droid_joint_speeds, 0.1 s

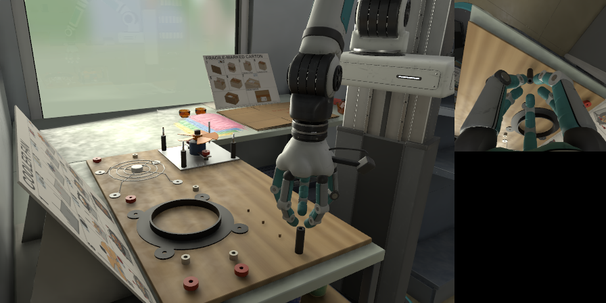R joints -14 45 105 0 30 53, 559 124 914, 0 0 -100, 77 -63 0, 29, tips 0 -22 147, 21 -7 147, 13 18 147, -13 18 146, -21 -7 147. Torso joints 809. Base. Camera 1072 445 1243, -66 -67 -33, -71 70 1

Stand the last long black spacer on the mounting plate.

[0.01, 0.17, -0.05, 0.00, -0.11, -0.01, 0.82, 0.000, 0.000, 0.000, 0.000, 0.000, 0.000, 0.000, 0.000, 0.000, 0.000, 0.000, 0.000, 0.000, 0.000, 0.000, 0.000, 0.000, 0.000, 0.00]
